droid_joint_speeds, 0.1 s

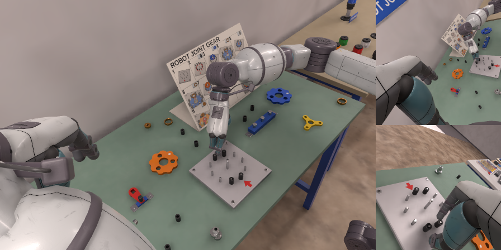R joints 121 29 -77 95 109 -72 -40, 700 73 67, 1 0 -100, -24 97 -1, 22, tips 21 28 153, 22 86 155, 9 55 87. L joints 149 60 -57 61 104 -115 -35, 669 560 479, 0 0 -100, -61 79 0, 119, tips 21 14 152, 30 -130 154, 6 -130 154. Torso joints 279. Base. Camera 380 644 820, 45 -56 -70, -83 -55 -9

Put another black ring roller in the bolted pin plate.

[0.18, 0.10, -0.22, 0.04, -0.59, 0.49, 1.32, 0.83, 0.006, 0.011, -0.001, 0.000, 0.000, 0.000, 0.000, -0.003, 0.020, 0.01, -0.01, 0.00, -0.03, -0.01, -0.01, -0.02, 0.00, 0.000, 0.000, 0.000, 0.000, 0.000, 0.000, 0.000, 0.000, 0.000, -0.004, 0.000, 0.000, 0.00]
